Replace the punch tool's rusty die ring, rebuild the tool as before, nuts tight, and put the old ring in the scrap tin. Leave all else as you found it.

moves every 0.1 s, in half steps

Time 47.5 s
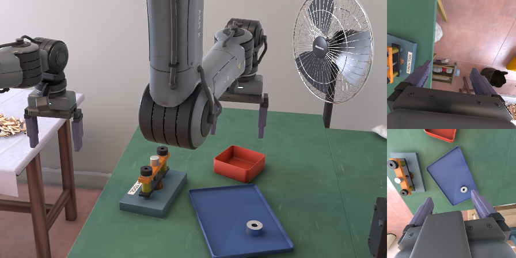C525 R526625509500600500599500488094e496577424 L424640516500600500401500512094e376577440

hold
B504500498
B515499492
B530497484
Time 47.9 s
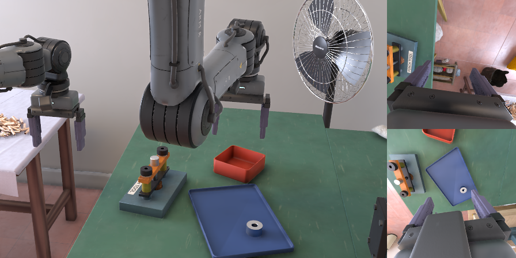C525 R528626511500600500599500486094e496577426 L426640520500600500401500514094e376577443

B543495477
B552494472
B556493469
B557493469
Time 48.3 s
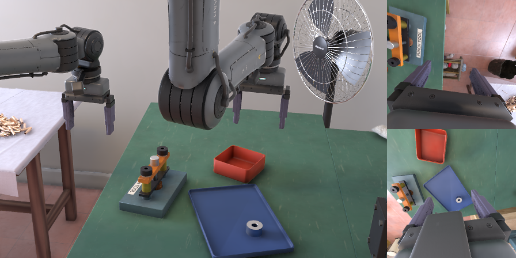C525 R542625525500600500597500478094e502577442 L441640543500600500403500522094e384577469

B552494471
B544495476
B532497482
B518498490
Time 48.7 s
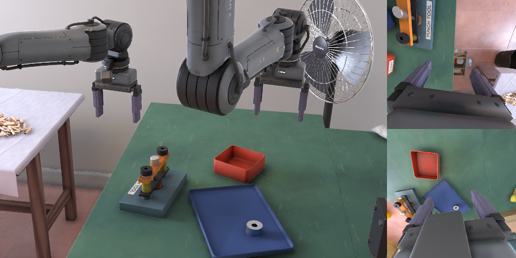C525 R554625536500600500596500471094e508577456 L454640560500600500404500529094e393577492

hold
hold
hold
hold
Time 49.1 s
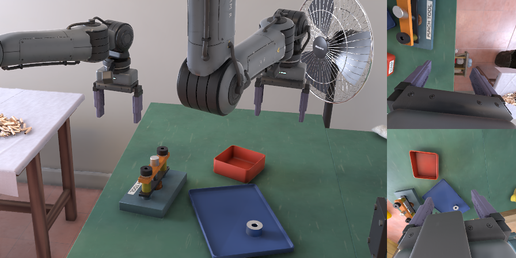C525 R554625535500600500596500471094e509577457 L454640560500600500404500529094e394577493

hold
hold
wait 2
Re490500507
hold
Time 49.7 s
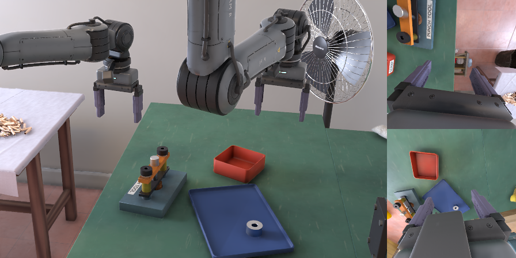C525 R554625535500600500596500471094e508577457 L454640560500600500404500529094e394577493

Re488500511
R493502500500506500460 L496500498500506500460
R478508501500522500460 L486500491500522500460
R455514504500546500460 L476502485500544500460
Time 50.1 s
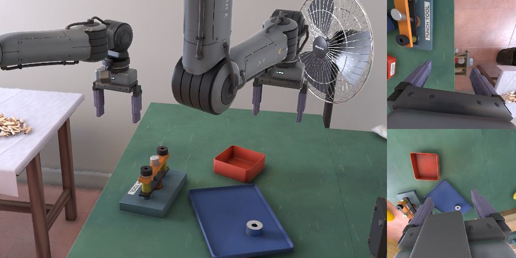C525 R552626535500600500593500464094e507577457 L453640559500600500407500536094e392577492

R428522504500576500500 L471502482500572500500
R409530506500596500500 L470502480500594500500
R399532506500604500460 L470502480500604500464
R396532506501608502500 L471502482500608500500
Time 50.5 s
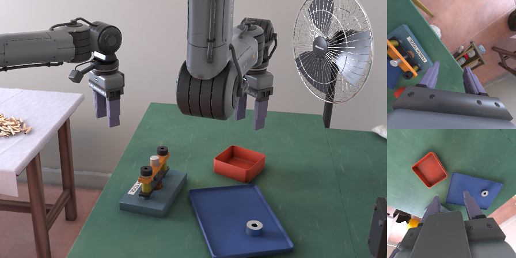C525 R533632537500600500550499414054e508577450 L446640555500600500449500586051e388577487

R395534507501610502500 L470502480500608500500
R393534508500610500500 L470502480500608500500
R395532507500608500500 L470502480498608501500
R398532507500608500500 L471502482500608500500
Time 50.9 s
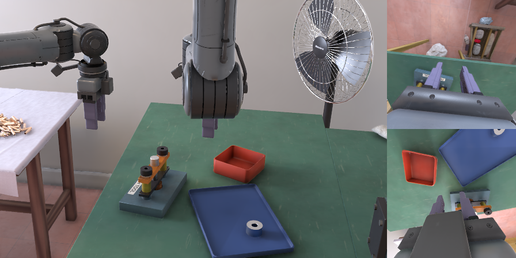C525 R510639538500600500470500405040e509577450 L440641551500600500529500596044e385576483

R396532509500608500500e469500526 L470502480500608500500
R400530508500608500500 L468502481500608500500
R419526506501606502500 L471502482500608500500
R438518504501594502500 L470502480498606501500
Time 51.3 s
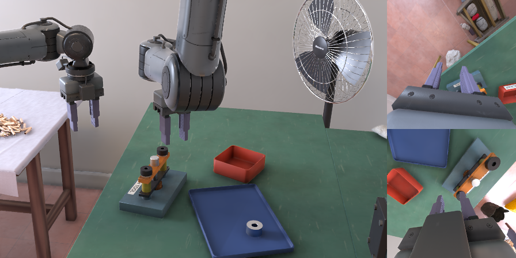C525 R489646540500600500410500457040e499576457 L433641546500600501590500543044e382576482

R461510502500568500500 L470502480498602501500e494500495
R481506502499540498500 L477502483500592500500e488498487
R493504500500518500500 L480502487500566500500e486496485
R499500498500504500500 L488502491500538500500e493496488
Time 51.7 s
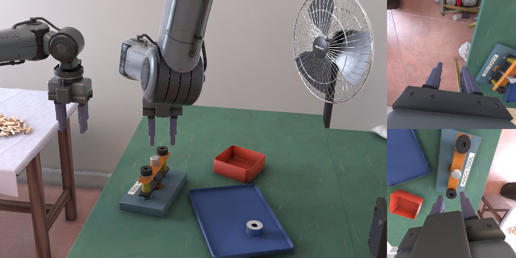C525 R483648540500600500400500492040e492575460 L427642543500600500598500478044e379575480

R502500499 L495500496500516500500e497498492
L499500498500504500500
hold
R500500500
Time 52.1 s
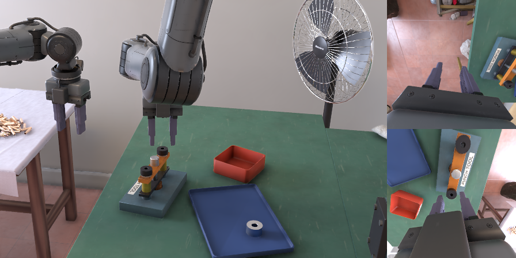C525 R483648540500600500400500491040e492575460 L427642542500600500596500471044e378575479

hold
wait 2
Re512502493
Re520504490
R502504499
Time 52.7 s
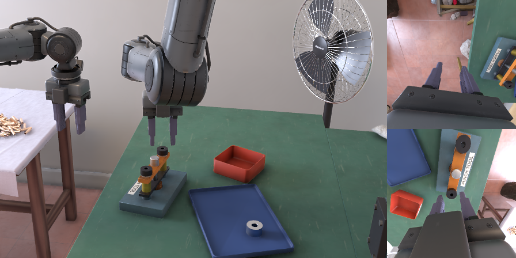C525 R484648540500600500400500491040e495575459 L427642542500600500596500471044e378575479

R499512498
R499520498
R499524498e486498495
R500524500
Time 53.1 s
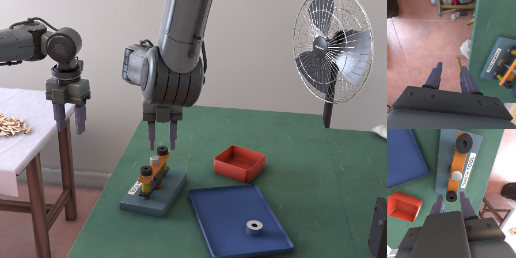C525 R483651540500600500400500491040e492575459 L427642542500600500596500471044e378575479

R502518499
R499510498
hold
hold
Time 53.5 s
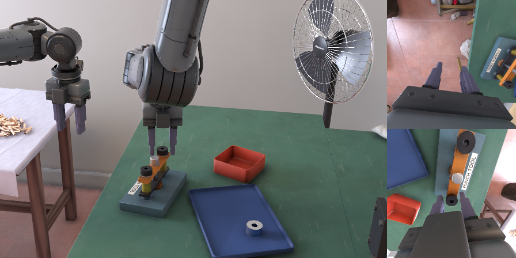C525 R483654540500600500400500491040e490575458 L427642542500600500596500471044e378575479

R500500500500500500476
hold
hold
hold
hold
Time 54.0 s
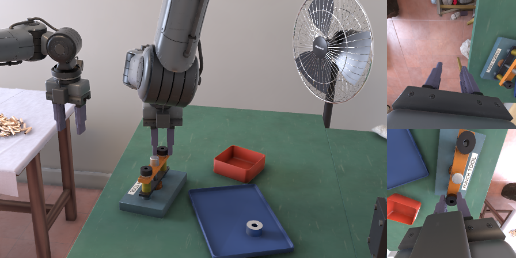C525 R483654540500600500400500491027e490575458 L427642542500600500596500471044e378575479

hold
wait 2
R500498500500454500500
R500498500500414500500
R500498500500436500500
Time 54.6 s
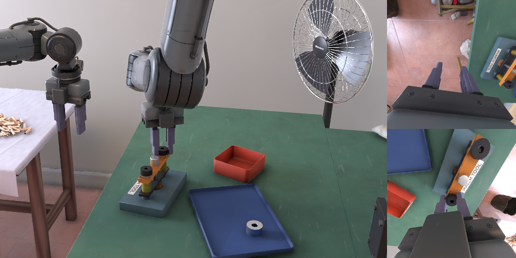C525 R484654540500600500408500460026e494576457 L427642542500600500596500471044e378575479

hold
hold
hold
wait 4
R498496501500454500500
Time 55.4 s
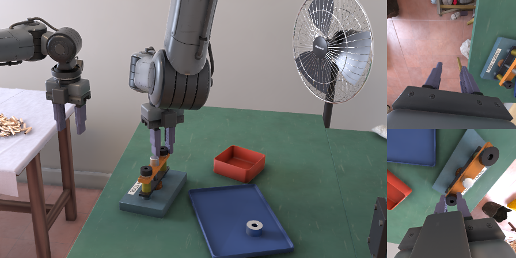C525 R484654540500600500413500451026e495576457 L427642542500600500596500471044e378575479

R498496501500406500500
R498496501500390500500
R497496500500390500500
R497496500500390500500
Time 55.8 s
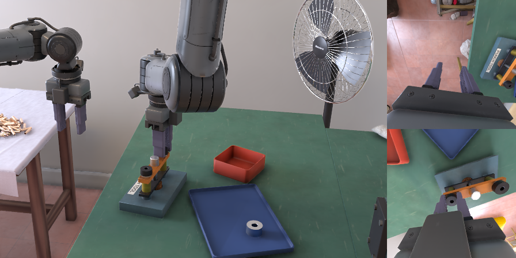C525 R484654540500600500471500404026e502577455 L427642542500600500596500471044e378575479

R497496500500390500500
R499496498500390500500e532500503
R499496498500390500500
R499496498500392500500
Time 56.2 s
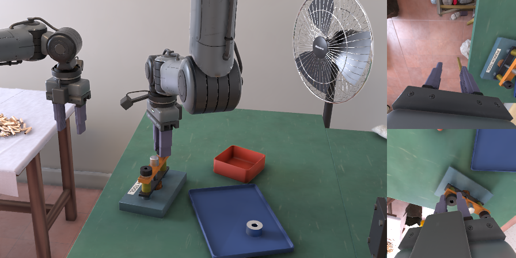C525 R483654540500600500552500414026e509577456 L427642542500600500596500471044e378575479

R499496498500392500500
R499496498500390500500
R499496498500390500500
R500496497500390500500e530496530
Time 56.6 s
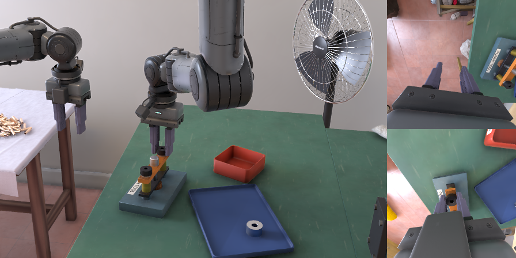C525 R483654540500600500598500481026e514576459 L427642542500600500596500471044e378575479

R500496497500392500500
R502496499500392500500 L500500500
R502496499500390500500
R502496499500390500500
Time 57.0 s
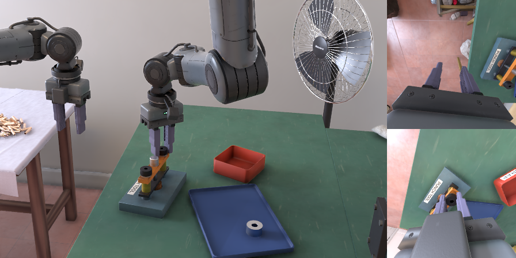C525 R483654540500600500580500560026e521575468 L427642542500600500596500471044e378575479

R502496499500392500500
R502496499500392500500
R503496500500390500500
R503496500500390500500
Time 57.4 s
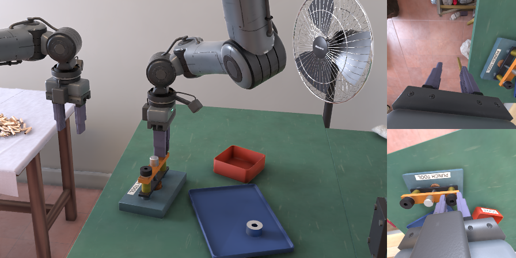C525 R483654540500600500508500600026e530570478 L427642542500600500596500471044e378575479

R503496500500392500500
R503496500502392499500
R503496500502392499500
R501496502500392500500
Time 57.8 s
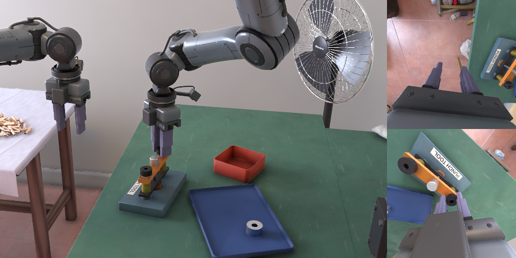C525 R483654540500600500432500573026e536564489 L427642542500600500596500471044e378575479

R501496502500392500500
R501496502500390500500
R501496502500390500500
R501496502500392500500
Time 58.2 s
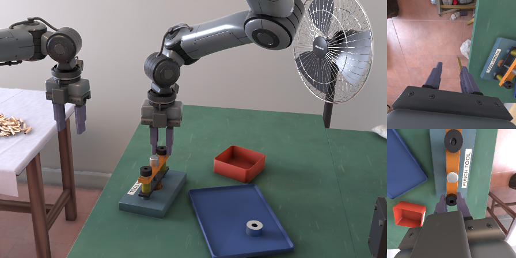C525 R483654540500600500400500498026e540557498 L427642542500600500596500471044e378575479

R501496502500392500500
R501496502500390500500
R501496502500390500500
R500496503501392502500
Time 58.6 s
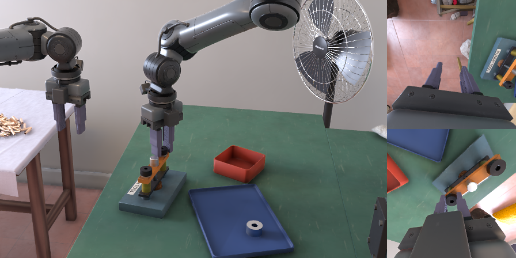C525 R483654540500600500434500425026e541550506 L427642542500600500596500471044e378575479

R498496501500390500500
R498496501500390500500
R500496500500398500510
R500496500500438500508
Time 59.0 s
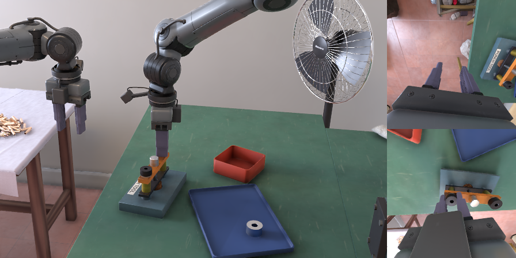C525 R483654540500600500510500400026e540543514 L427642542500600500596500471044e378575479

R500496500500478500500
hold
hold
hold
hold
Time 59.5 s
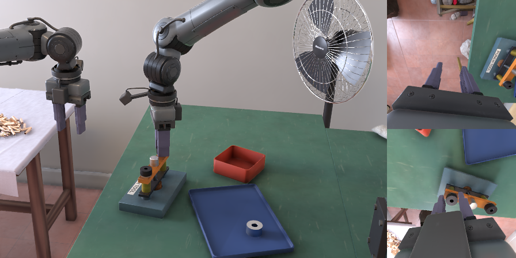C525 R483653540500600500520500402034e540541515 L427642542500600500596500471044e378575479

hold
hold
hold
R500502500
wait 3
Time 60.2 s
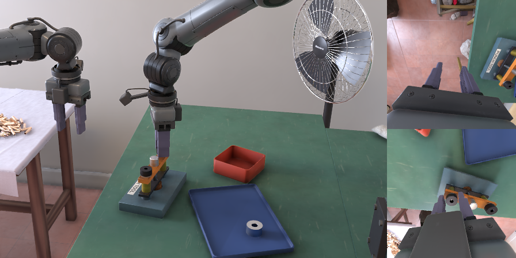C525 R483654540500600500519500402034e540542515 L427642542500600500596500471044e378575479

R500500500500546500500
R500500500500594500500e509534466
R500502500500610500500
R500502500500608500500
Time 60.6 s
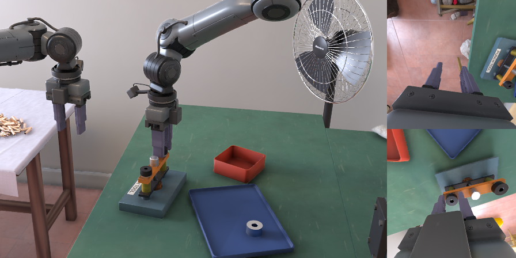C525 R483654540500600500455500411034e541547509 L427642542500600500596500471044e378575479

R500500500500610500500
R500500500500610500500
R500500500500608500500
R500500500500610500500
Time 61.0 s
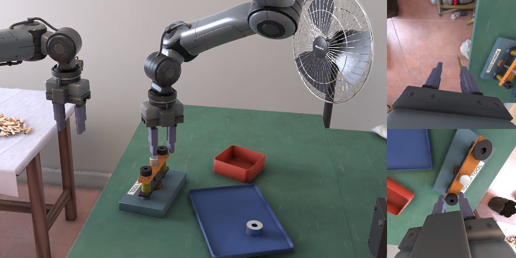C525 R483654540500600500404500473034e541554502 L427642542500600500596500471044e378575479

R500500500500610500500
R500500500502610499500
R500500500502610499500e485532456
R500500500500608500500
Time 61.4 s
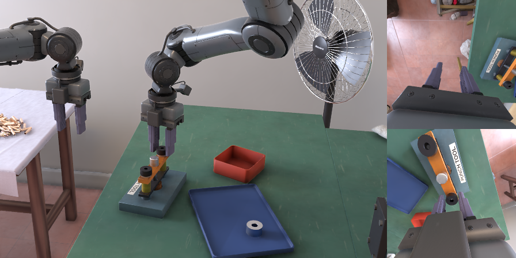C525 R483654540500600500416500554034e538561493 L427642542500600500596500471044e378575479

R500502500500610500500
R500500500500610500500
R499500498500610500500
R498500501500608500500
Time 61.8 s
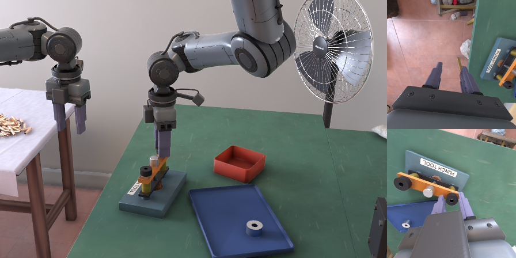C525 R483654540500600500484500599034e533567484 L427642542500600500596500471044e378575479

R498500501500608500500
R500500500500610500500
R500500500500610500500
R500500500500608500500
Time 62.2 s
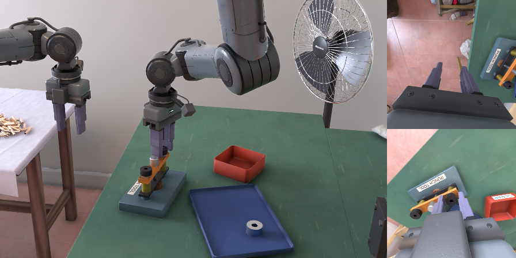C525 R483654540499600500563501578034e525573473 L427642542500600500596500471044e378575479

R500500500502608499500
R500500500502608499500
R498500501500608500500
R498500501500608500500
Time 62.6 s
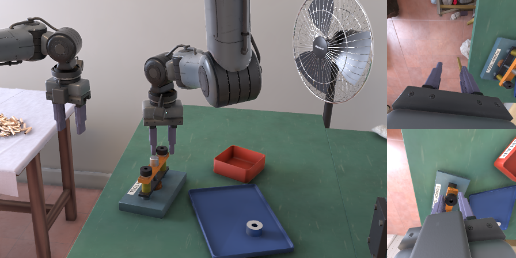C525 R483654540499600500600501505034e517576463 L427642542500600500596500471044e378575479

R500498500500608500500
R502500499502608499500
R498500501502608499500
R498500501500608500500
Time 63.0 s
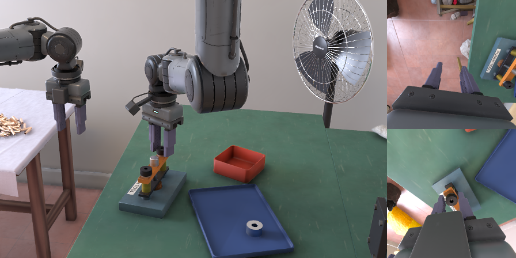C525 R483654540500600500571500430034e511577457 L427642542500600500596500471044e378575479

R500500500500610500500
R500500500502610499500
R500500500500608497500
R501500502500608500500
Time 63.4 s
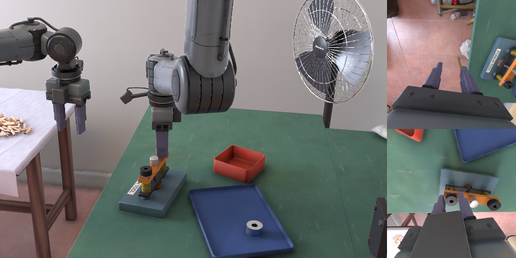C525 R483654540500600500495500400034e505577455 L427642542500600500596500471044e378575479

R501500502500608500500
R500500500500600500500e480500503
R500500500499562498500
R502500499499522498500
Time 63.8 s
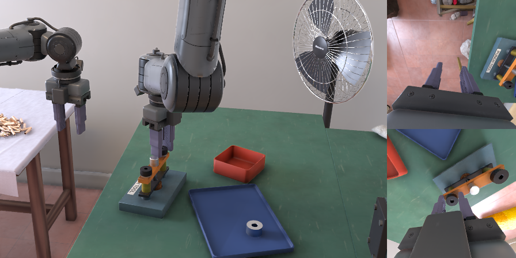C525 R483654540500600500440500420034e501576455 L427642542500600500596500471044e378575479

hold
R500500500502498499482
R500500500
hold
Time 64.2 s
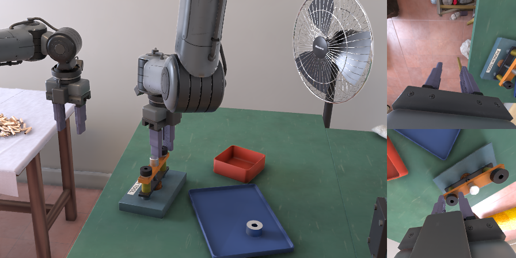C525 R483654540500600500440500420034e501577455 L427642542500600500596500471044e378575479

hold
hold
hold
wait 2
R501500502500454500500
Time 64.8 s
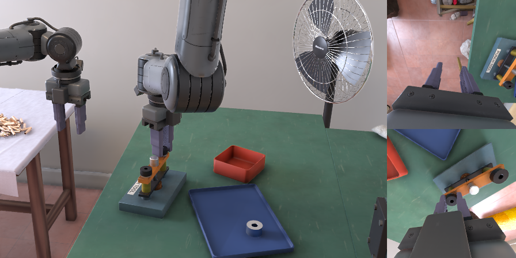C525 R483654540500600500444500417027e501577455 L427642542500600500596500471044e378575479

R501500502500408500500
R500500500500392500500
R500500500500388500500
R500500500500388500500
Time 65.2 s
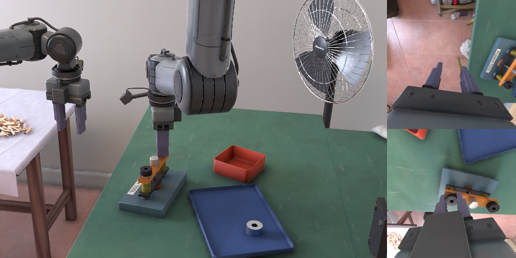C525 R483654540500600500522500403027e506577455 L427642542500600500596500471044e378575479

R500500500500390500500
R500500500500390500500
R500500500500390500500
R500500500500390500500
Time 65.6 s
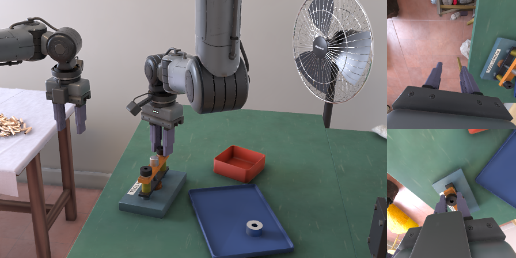C525 R483654540500600500587500451027e511577457 L427642542500600500596500471044e378575479

R500500500500390500500e529496528
R500500500500390500500
R502500499500388500500
R502500499500388500500
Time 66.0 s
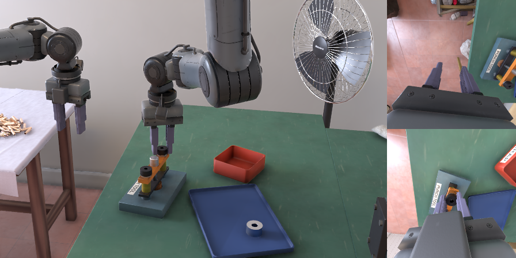C525 R483654540500600500595500533027e517576463 L427642542500600500596500471044e378575479

R502500499500390500500
R502500499500390500500
R503500500502390499500
R503500500502390499500
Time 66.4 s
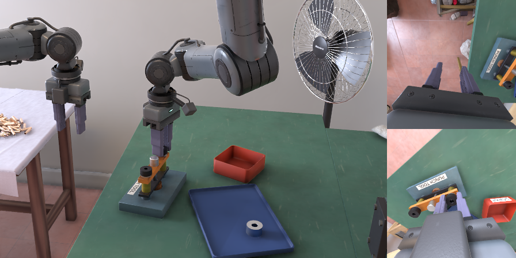C525 R483654540500600500539500592027e525573473 L427642542500600500596500471044e378575479

R503500500500390500500
R503500500500390500500
R503500500502390499500
R503500500502390499500
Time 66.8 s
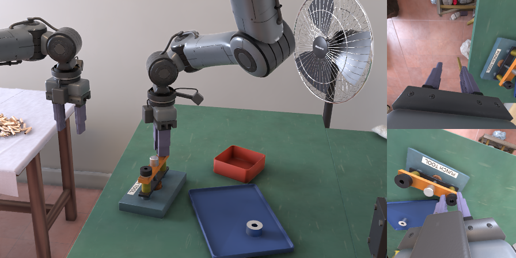C525 R483654540500600500458500591027e533567484 L427642542500600500596500471044e378575479

R503500500502390499500
R503500500500390500500
R501500502500390500500
R501500502501390502500
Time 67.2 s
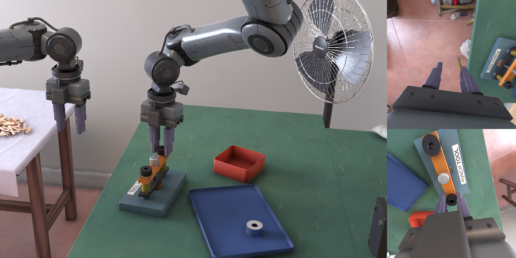C525 R483654540500600500404500529027e538560494 L427642542500600500596500471044e378575479

R501500502501390502500
R501500502500390500500
R501500502501390502500
R501500502501390502500
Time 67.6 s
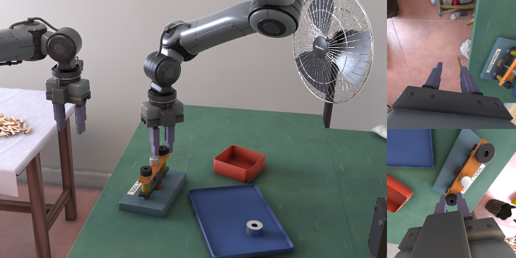C525 R483653540500600500414500449027e541553502 L427642542500600500596500471044e378575479

R501500502500390500500
R501500502500390500500
R500500503500390500500
R500500503500390500500
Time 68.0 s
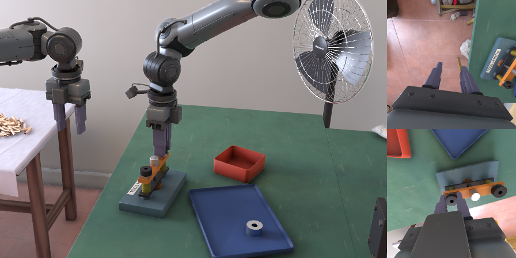C525 R483653540500600500481500402027e541546510 L427642542500600500596500471044e378575479

R500500500501390502500
R500500500500390500500
R500500500500398500510e489472528
R500500500500436500508
